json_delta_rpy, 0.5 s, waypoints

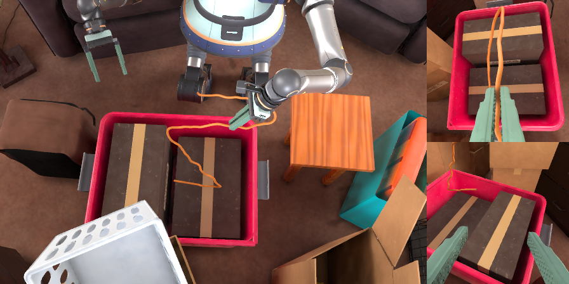R 318 -387 698, 77 33 -55, 38 -93 -2, 80. L 507 23 807, 15 -50 -86, -99 -10 -11, 6. Camera 953 -19 1809, -36 -1 -93, -8 100 2

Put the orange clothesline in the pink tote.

{"right": {"position": {"x": 0.2, "y": 0.2, "z": 0.0}, "rotation": {"roll": 0.0, "pitch": 0.0, "yaw": 0.1}}, "left": {"position": {"x": 2.4, "y": -29.9, "z": -80.0}, "rotation": {"roll": -0.2, "pitch": -0.3, "yaw": -0.4}, "grip": 0.00}}
